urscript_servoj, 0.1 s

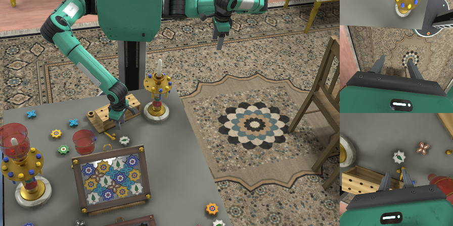R joints 108 8 -128 78 -61 60 -11, 652 -14 908, 0 4 -100, 93 -38 -1, 33. L joints 138 66 -102 104 -63 115 -40, 457 401 1259, 1 0 -100, -99 -14 -1, 65. Torso joints 607. Base. Camera 1793 105 2298, -66 6 -75, 1 100 7
servoj([1.8871, 0.1453, -2.2261, 1.3696, -1.0669, 1.0400, -0.1981]) # right
rq_move(178) # right
servoj([2.4000, 1.1544, -1.7798, 1.8176, -1.1013, 2.0085, -0.6969]) # left
rq_move(104) # left
set_torso([0.607])
set_base([0.000, 0.000, 0.0000])

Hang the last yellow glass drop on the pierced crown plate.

servoj([1.8250, 0.1091, -2.2226, 1.2792, -1.0959, 1.1503, -0.0961]) # right
servoj([2.4006, 1.1536, -1.7794, 1.8168, -1.1006, 2.0091, -0.6968]) # left
set_base([0.000, 0.000, 0.0001])
